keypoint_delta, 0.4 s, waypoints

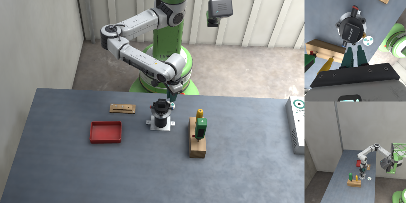R 112 1307 1062, -1 100 0, -48 0 88, 17. Base. Camera 2344, 1 78 62, 100 -2 0

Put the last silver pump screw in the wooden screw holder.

R499525497501501500502501500 B500500500
